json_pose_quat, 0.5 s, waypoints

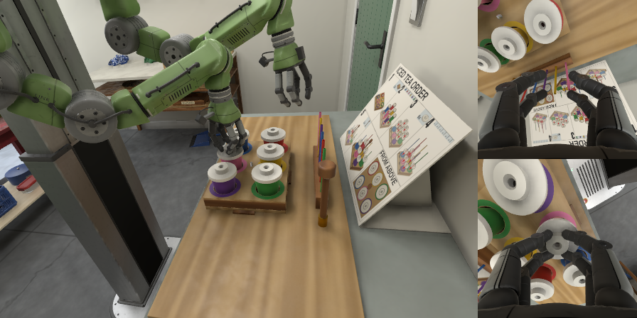R 370 42 126, 1 0 -100, -87 50 -1, 12, tips 19 -14 144, 18 14 144, -18 13 144, -18 -14 145. L 564 141 228, 23 -12 -97, 45 89 0, 34, tips 18 25 147, 18 -25 146, -18 -25 147, -18 25 146. Base. Camera 579 -596 524, -23 80 -55, 97 20 -12
{"right": {"position": [0.370, 0.042, 0.126], "rotation": [0.005, -0.499, 0.866, -0.004], "gripper": 0.012, "thumb": [0.019, -0.014, 0.144], "index": [0.018, 0.014, 0.144], "middle": [-0.018, 0.013, 0.144], "ring": [-0.018, -0.014, 0.145]}, "left": {"position": [0.564, 0.141, 0.228], "rotation": [0.127, 0.230, 0.964, -0.031], "gripper": 0.034, "thumb": [0.018, 0.025, 0.147], "index": [0.018, -0.025, 0.146], "middle": [-0.018, -0.025, 0.147], "ring": [-0.018, 0.025, 0.146]}, "base": [0.000, 0.000, 0.000]}

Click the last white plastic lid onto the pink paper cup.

{"right": {"position": [0.369, 0.042, 0.126], "rotation": [0.000, -0.499, 0.867, 0.000], "gripper": 0.019, "thumb": [0.019, -0.018, 0.145], "index": [0.018, 0.018, 0.144], "middle": [-0.018, 0.017, 0.145], "ring": [-0.018, -0.017, 0.145]}, "left": {"position": [0.641, 0.136, 0.203], "rotation": [0.127, 0.209, 0.969, -0.026], "gripper": 0.019, "thumb": [0.018, 0.017, 0.147], "index": [0.018, -0.018, 0.146], "middle": [-0.018, -0.018, 0.147], "ring": [-0.018, 0.018, 0.146]}}
